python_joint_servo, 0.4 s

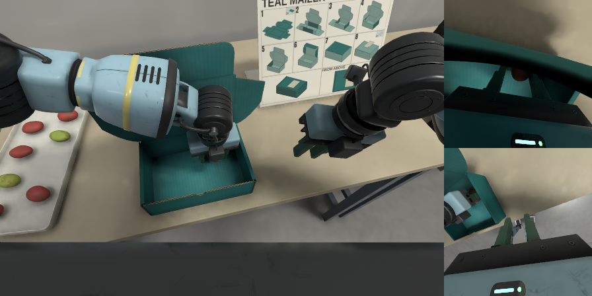R joints 111 53 -82 132 83 -83 79, 407 -170 939, 15 18 -97, 1 -98 -18, 26. L joints 117 13 -112 98 -102 70 -78, 474 24 806, 14 4 -99, 23 -97 -1, 49. Torso joints 405. Base. Camera 184 0 1296, 54 0 -84, 0 -100 0
right.servo_j([1.934, 0.930, -1.435, 2.310, 1.442, -1.446, 1.378])
right.gripper.move(0.026)
left.servo_j([2.038, 0.223, -1.948, 1.708, -1.773, 1.229, -1.361])
left.gripper.move(0.049)
torso.move(0.405)
base.move(0.000, 0.000, 0.000)

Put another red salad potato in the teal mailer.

right.servo_j([1.934, 0.929, -1.435, 2.309, 1.442, -1.446, 1.378])
left.servo_j([2.167, 0.300, -1.852, 1.820, -1.651, 1.336, -1.380])
